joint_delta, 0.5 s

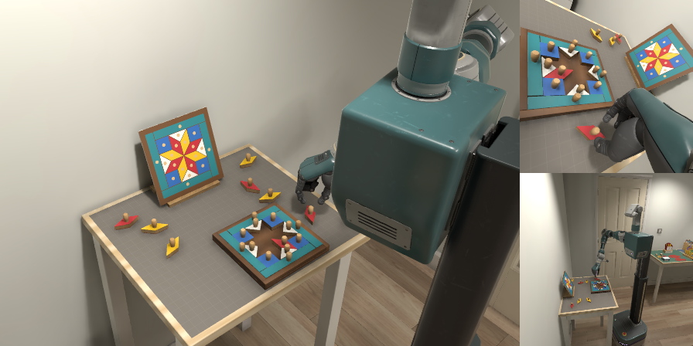R joints 72 84 -126 124 9 -19 57, 330 -249 58, 0 0 -100, 82 57 0, 15, tips 15 25 124, 15 68 125, 6 43 74, -10 41 66, -21 39 59. Torso joints 818. Camera -163 673 923, 46 -65 -61, -80 -60 3

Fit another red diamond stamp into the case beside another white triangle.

R416461545458378505619489t500507500i500492500m500500500r500500499l500500499
